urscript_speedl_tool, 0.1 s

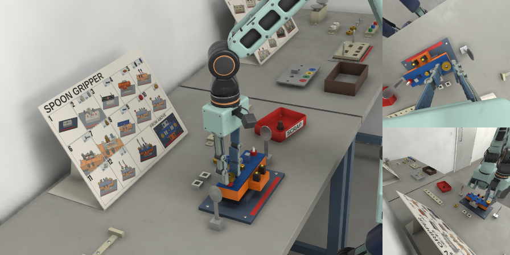R 34 704 1053, 0 100 0, -65 0 -76, 32. Base. Camera 814, -4 48 87, 100 8 0

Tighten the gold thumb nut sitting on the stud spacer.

speedl(in_tool([0.000, 0.000, 0.000, -0.01, 0.08, -1.93]), a=5)
rq_move(196)
set_base([0.000, 0.000, 0.00])
